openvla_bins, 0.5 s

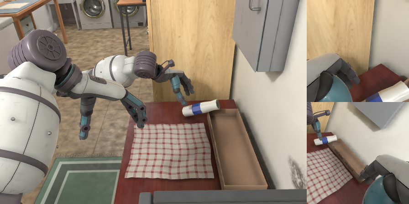R -107 61 669, 6 84 54, 94 -24 26, 119, tips 21 -14 152, 30 130 154, 6 130 155. L 144 -26 1135, 52 81 27, -37 50 -78, 78, tips 22 -9 153, 30 -107 155, 6 -108 154. Base. Camera 703, -6 -84 -54

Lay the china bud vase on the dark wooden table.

128 128 128 128 128 128 255 128 128 128 128 128 128 128 128 128 138 129 123 134 119 136 166 128 128 128 128 128 128 128 128 128 128 128 128
